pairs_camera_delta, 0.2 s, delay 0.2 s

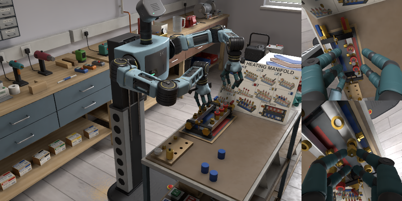R 286 23 1617, 15 85 50, -40 -41 82, 14, tips 19 -15 131, 19 16 131, -19 10 129, -19 -9 129. L 427 -87 1587, 2 89 46, 62 35 -70, 37, tips 19 27 131, 19 -27 131, -19 -26 131, -19 27 131. Base. Camera 889, -2 -89 -46

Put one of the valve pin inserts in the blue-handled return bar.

R: position x=+0 y=+8 z=+4 rotation rx=-0.5 ry=-0.3 rz=+0.5 grip=-14 thumb thumb_x=+0 thumb_y=+4 thumb_z=-1 index index_x=+0 index_y=-7 index_z=-2 middle middle_x=+0 middle_y=+1 middle_z=+0 ring ring_x=+0 ring_y=-1 ring_z=+0 | L: position x=+0 y=+0 z=+0 rotation rx=+0.1 ry=+0.0 rz=+0.0 index index_x=+0 index_y=+0 index_z=+0 middle middle_x=+0 middle_y=+0 middle_z=+0 ring ring_x=+0 ring_y=+0 ring_z=+0 | base forward=+0 left=+0 turn_left=+0.0
